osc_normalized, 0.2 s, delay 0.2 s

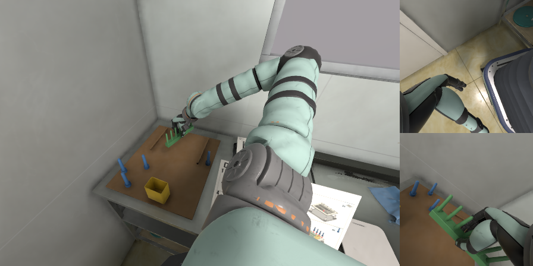R 381 -474 1042, 0 1 -100, 99 -13 0, 14, tips 13 25 104, 18 51 105, 3 51 105. L 86 275 537, -56 -40 -73, -67 -29 68, 81, tips 13 10 103, 18 -89 104, 3 -90 105. Base. Head -59 40. Camera 49 -74 1497, 38 -65 -66, -86 -52 2

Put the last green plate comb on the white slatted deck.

[0.006, -0.042, 0.026, 0.002, -0.001, -0.228, 0.99, 0.000, 0.000, 0.000, 0.000, 0.000, 0.000, 0.000, 0.000, 0.000, 0.000, 0.000, 0.000, 0.000, 0.000, 0.000, -1.00, 0.000, 0.000, 0.000, 0.000, 0.000, 0.000, 0.000, 0.000, 0.000, 0.000, 0.000, 0.000, 0.000, 0.000]
